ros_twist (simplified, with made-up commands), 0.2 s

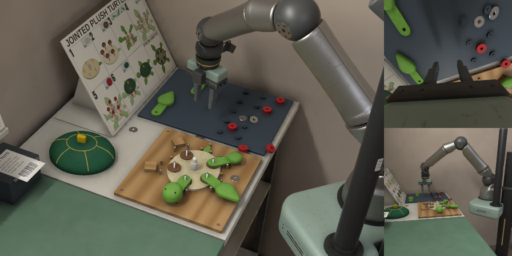R 526 240 59, 0 0 -100, -89 -45 0, 42. Base. Camera -821 904 1104, 72 -34 -61, -38 -92 6

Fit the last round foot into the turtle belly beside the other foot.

twist: {linear: {x: 0.233, y: -0.059, z: -0.008}, angular: {x: 0.01, y: 0.00, z: 0.51}}
gripper: {position: 0.042}
cmd_vel: {linear: {x: 0.000, y: 0.000}, angular: {z: 0.00}}
